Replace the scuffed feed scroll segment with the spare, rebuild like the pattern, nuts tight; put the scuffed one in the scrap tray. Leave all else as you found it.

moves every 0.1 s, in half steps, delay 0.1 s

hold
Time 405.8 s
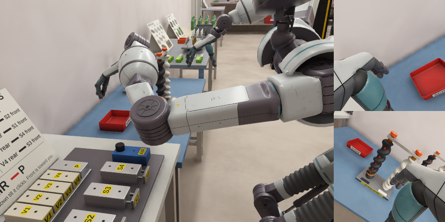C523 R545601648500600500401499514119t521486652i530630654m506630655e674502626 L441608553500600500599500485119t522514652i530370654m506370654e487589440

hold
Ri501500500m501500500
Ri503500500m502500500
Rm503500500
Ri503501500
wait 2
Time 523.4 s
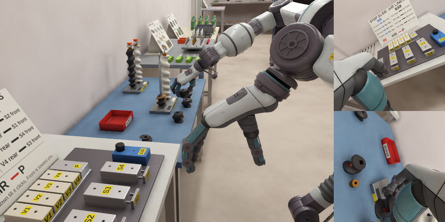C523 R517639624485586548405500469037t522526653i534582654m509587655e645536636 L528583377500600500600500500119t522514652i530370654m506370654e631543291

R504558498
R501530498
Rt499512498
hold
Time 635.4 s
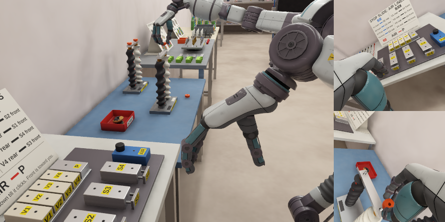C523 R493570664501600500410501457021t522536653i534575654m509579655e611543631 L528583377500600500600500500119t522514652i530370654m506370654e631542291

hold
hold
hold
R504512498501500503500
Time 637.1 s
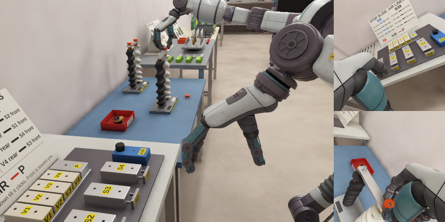C523 R493577664499600500404499471021t521535653i534574654m509579654e619543633 L528583377500600500600500500119t522514652i530370654m506370654e632542291

R498502499501572503500
R498502499501566503500
R499502502502542501500
R499502502500518500500
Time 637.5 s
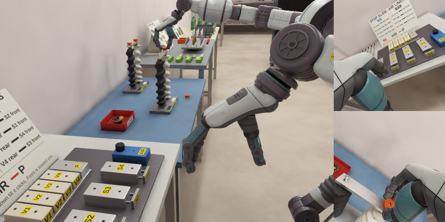C523 R493577663499600501403499525021t520536653i534574654m509579654e629541635 L528583377500600500600500500119t522514652i530370654m506370654e632542291

hold
Rt503514497
Rt503512497i499496499m500494498
Rt501505499i499498500m500497499
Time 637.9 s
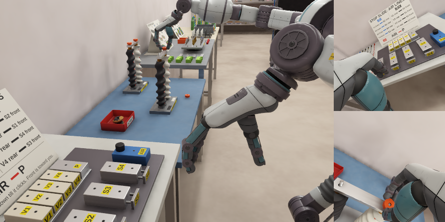C523 R493577664499600501404499528021t521536653i534575654m509579654e629541635 L528583377500600500600500500119t522514652i530370654m506370654e632542291

R500502500t499500500i500500499m500501500
Rt499499500i500500499
Ri500501500m500501500
Rt500499500i500501500m500501500
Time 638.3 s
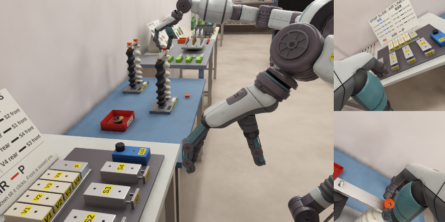C523 R493577664499600501404499528024t520534654i534576654m509581654e629541635 L528583377500600500600500500119t522514652i530370654m506370654e632542291

R500500500t500498500i500502500m500502500
Rt500494500i500508500m500506500
Rt501492500i500514500m500509500
Rt501491500i500514501m500511500
hold
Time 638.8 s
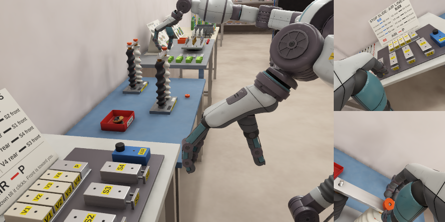C523 R493577664499600501404499528040t520527654i534587654m509589655e629541635 L528583377500600500600500500119t522514652i530370654m506370654e632542291

Rm500503500
hold
hold
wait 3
R488500505
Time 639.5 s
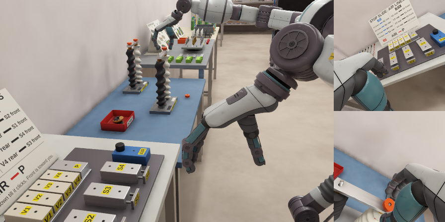C523 R493577664499600501404499528049t521523654i534593655m509594655e629541635 L528583377500600500600500500119t522514652i530370654m506370654e632542291

R474498508498500499500
R464500498
R463500481
R457500482
